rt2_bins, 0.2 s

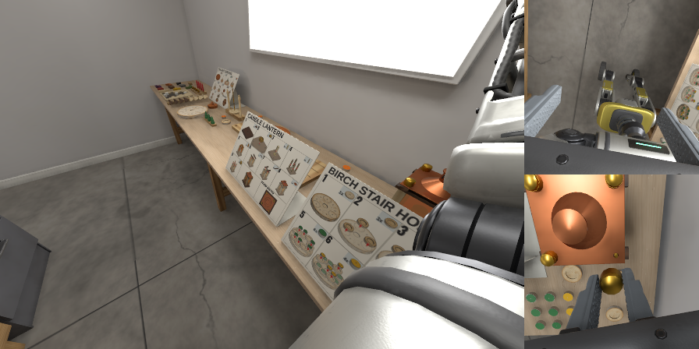R 58 -710 1135, 0 0 -100, 18 -98 0, 25. L 305 152 1414, 0 0 -100, 0 -100 0, 110. Base. Head -35 40. Camera 110 -49 1371, 63 -44 -64, -57 -82 0

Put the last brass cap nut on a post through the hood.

0 116 118 103 129 127 174 215 128 128 128 128 128 128 0 128 128 128 128 128
